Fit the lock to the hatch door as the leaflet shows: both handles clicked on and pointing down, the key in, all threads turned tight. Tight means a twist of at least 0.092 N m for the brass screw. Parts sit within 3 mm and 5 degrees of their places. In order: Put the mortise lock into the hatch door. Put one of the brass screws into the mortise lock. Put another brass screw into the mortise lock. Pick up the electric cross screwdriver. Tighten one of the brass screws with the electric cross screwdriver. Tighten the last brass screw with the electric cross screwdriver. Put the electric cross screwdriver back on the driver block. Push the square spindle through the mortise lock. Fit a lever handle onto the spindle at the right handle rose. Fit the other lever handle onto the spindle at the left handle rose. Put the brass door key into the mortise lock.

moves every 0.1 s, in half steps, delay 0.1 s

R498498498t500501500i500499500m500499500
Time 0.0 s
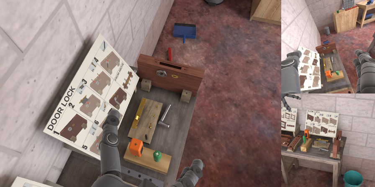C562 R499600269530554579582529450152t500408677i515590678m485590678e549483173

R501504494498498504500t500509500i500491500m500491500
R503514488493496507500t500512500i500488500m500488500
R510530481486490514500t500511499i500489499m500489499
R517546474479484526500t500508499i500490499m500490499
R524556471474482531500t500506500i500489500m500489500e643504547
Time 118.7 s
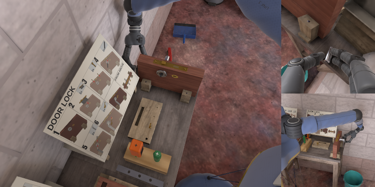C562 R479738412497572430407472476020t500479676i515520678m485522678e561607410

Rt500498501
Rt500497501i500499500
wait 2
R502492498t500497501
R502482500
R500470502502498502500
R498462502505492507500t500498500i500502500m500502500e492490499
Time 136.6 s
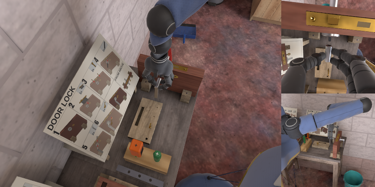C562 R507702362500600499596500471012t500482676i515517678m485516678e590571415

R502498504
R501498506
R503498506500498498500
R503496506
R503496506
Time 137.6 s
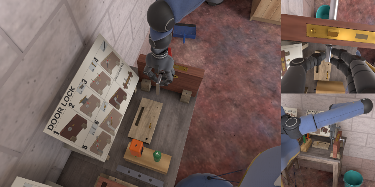C562 R509702368502600498596498472012t500482676i515517678m485516678e593572416

R502496504
R502496502
R502498500
hold
hold
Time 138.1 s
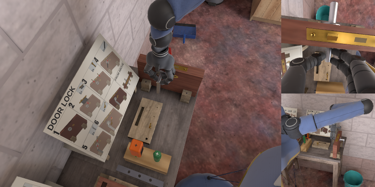C562 R509702369502600498596498472012t500482676i515517678m485516678e594572416

hold
R500496498
R502496500
R504496504
R503496506e510498501
R503496506e510498501
R505498509500500500500e512502501
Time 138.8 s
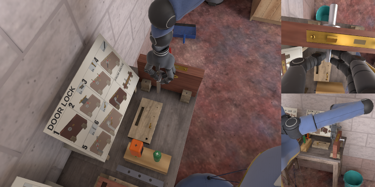C562 R510702370502600498596498472012t500482676i515517678m485516678e595571416

R505498511
hold
R503498510
hold
R503498508
R503498506
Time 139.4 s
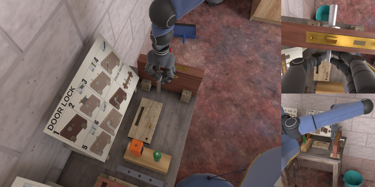C562 R510702370501600497596498472012t500482676i515517678m485516678e596572417

R502498504
R500498500
R500498498
R498498496
R499498494
R499498494
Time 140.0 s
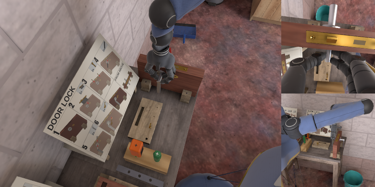C562 R510702370502600498596498472012t500482676i515517678m485516678e595571416

R499498494
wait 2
R498498496
R500498496t500522490i500482493m500482493
Rt500508497i500494498m500494498
Rt500499500i500501500m500501500
Rt500498500i500502500m500502500
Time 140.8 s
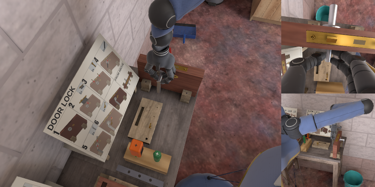C562 R510702370502600498596498472014t500481676i515519678m485517678e595571416

Rt500497500i500503500m500503500
Rt500496500i500503500m500504500
R500498498t500495500i500504500m500506500
R500498498m500504500
hold
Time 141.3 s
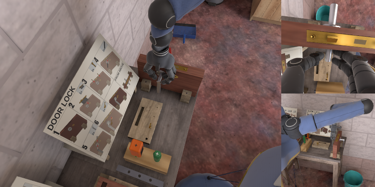C562 R510702370502600498596498472024t500476676i515523678m485523678e595571416

hold
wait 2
R500492496
R500486496
R500472496
R499458492
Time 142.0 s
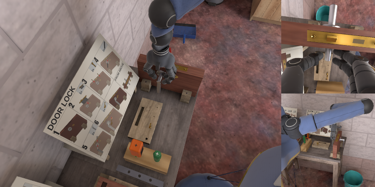C562 R510699369502600498596498472027t500475676i515524678m485524678e596570416

R494444485500504500500
R491436477500508500500t500503501i500495500m500496500e499464490
R486434464502514500500t500504501i500494500m500495500
R482440452502518500500t500505500i500494500m500495500
R478450449502522500500t500501500i500499500m500499500
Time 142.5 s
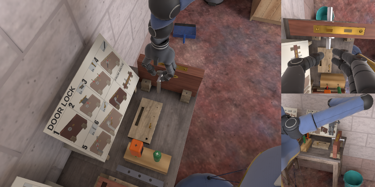C562 R507684362500600499593499463018t500478677i515519678m485520678e594561413

R480462451502524500500t500508497i500494498m500494498
R484472462502518500500t500503500i500498500m500497500
R491482475500510500500t500508497i500493498m500494498
Rt500499501i500501501m500500501
R499496494500502500500m500501501
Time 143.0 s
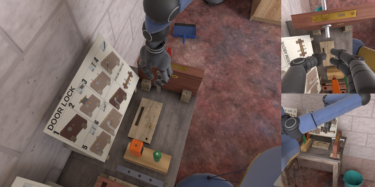C562 R503678354500600500587500450006t500485675i515514677m485514677e588557411

R500498496
Ri500501500
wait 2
B499502499
B495509494
B490520488
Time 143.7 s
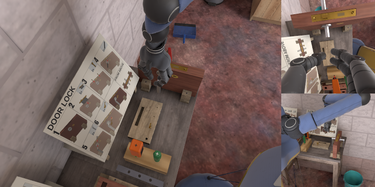C562 R503678354500600500586500449011t500482676i515516678m485516678e588557409

B485530482
B480539476
B476546471
B474552467
B472556465
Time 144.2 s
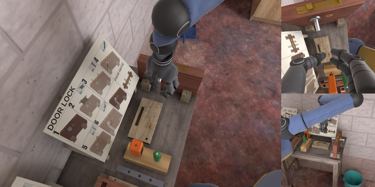C562 R510677339500600500582500442011t500482676i515516678m485516678e600556384

B471558464
B471558464
B472555466
B474551469
B477545472
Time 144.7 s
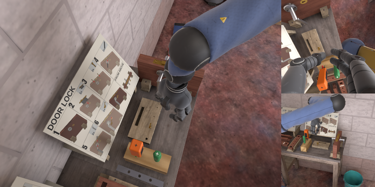C562 R518677315500600500573500432011t500482676i515516678m485516678e614557349

B481538477
B486528483
B491518489
hold
hold
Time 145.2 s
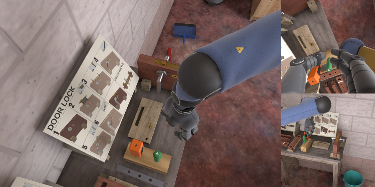C562 R521678303500600500568500427011t500482676i515516678m485516678e618557333

hold
hold
hold
hold
hold
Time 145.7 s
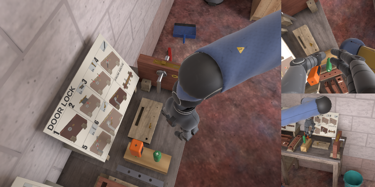C562 R521678303500600500569500427011t500482676i515516678m485516678e617557333

hold
hold
hold
R494504503496502502500
R485514510488504503500
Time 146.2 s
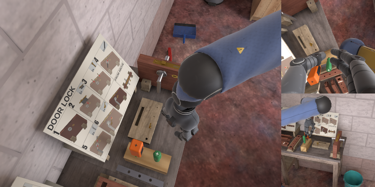C562 R521678303500600500569500427011t500482676i515516678m485516678e618557333

R471530523477508503500
R458546533467512504500
R446560544457516505500
R442566550451518504500e482582520
R440570551449518504500
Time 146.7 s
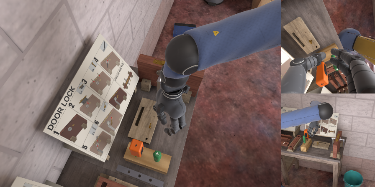C562 R510690312496595470561479423011t500482676i515516678m485516678e616574338

R440570547453516505500
R449572538461514504500
R462574530470512502500
R476568517480508502500
R489560507
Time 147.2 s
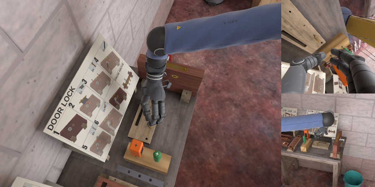C562 R497709323489578438552451430011t500482676i515516678m485516678e602595341

R496542500498502502500
R498524496e490514501
R500508496e494504499
hold
R500498498502500500500
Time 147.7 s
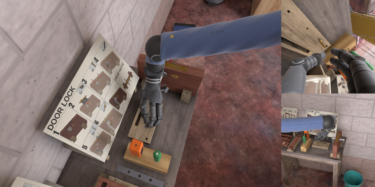C562 R496718323488576436551450431011t500482676i515516678m485516678e601599341

hold
hold
R500502496
R500506498
R502512500
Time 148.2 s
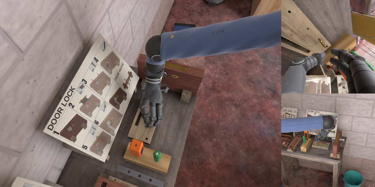C562 R496718323488576436552450430011t500482676i515516678m485516678e601599341

R504518500500500502500
R502522498
R502522498
R500520498
R500516498
